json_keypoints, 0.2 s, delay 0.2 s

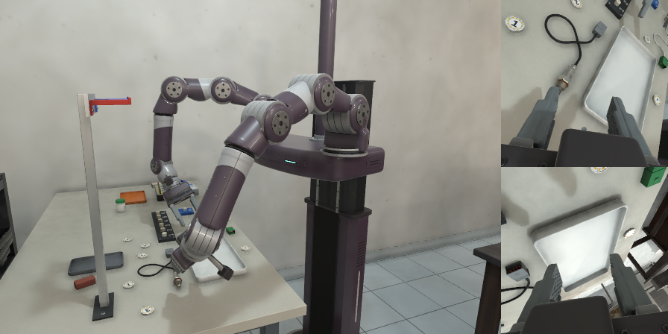R 348 -215 90, -20 63 -76, -93 12 34, 58. L 491 67 101, -17 -77 -61, -92 -9 38, 58. Base. Camera 810 797 513, -56 -80 -22, -82 58 0
{"right": {"points": [371.8, -290.1, 180.3, 384.8, -219.8, 76.3, 312.1, -210.2, 103.0]}, "left": {"points": [512.2, 159.6, 174.0, 455.3, 63.4, 115.4, 527.2, 70.4, 86.1]}, "base": [0.0, 0.0, 0.000]}

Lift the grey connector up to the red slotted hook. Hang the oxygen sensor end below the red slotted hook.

{"right": {"points": [417.0, -285.7, 161.6, 471.0, -209.9, 76.3, 394.7, -193.6, 78.2]}, "left": {"points": [524.2, 133.0, 157.1, 464.6, 56.6, 76.2, 540.6, 39.2, 74.3]}}
